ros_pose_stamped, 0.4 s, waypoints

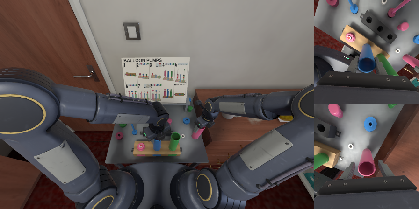R 362 -264 132, 0 0 -100, 50 -86 0, 70. L 274 -1 189, 0 0 -100, 50 -87 0, 45. Base. Camera 48 -1 744, 63 0 -78, 0 -100 0
right_pose: {position: {x: 0.3615, y: -0.2641, z: 0.1317}, orientation: {x: -0.966, y: -0.260, z: -0.001, w: 0.001}}
right_gripper: {position: 0.0704}
left_pose: {position: {x: 0.2739, y: -0.0014, z: 0.1894}, orientation: {x: -0.966, y: -0.259, z: -0.001, w: 0.002}}
left_gripper: {position: 0.0447}
base: {forward: 0.0000, left: 0.0000, turn_left: 0.000}

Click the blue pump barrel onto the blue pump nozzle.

right_pose: {position: {x: 0.3615, y: -0.2635, z: 0.1312}, orientation: {x: -0.966, y: -0.260, z: 0.000, w: 0.000}}
right_gripper: {position: 0.0304}
left_pose: {position: {x: 0.2739, y: -0.0015, z: 0.1895}, orientation: {x: -0.966, y: -0.259, z: -0.001, w: 0.002}}
left_gripper: {position: 0.0633}
base: {forward: 0.0002, left: 0.0000, turn_left: 0.000}
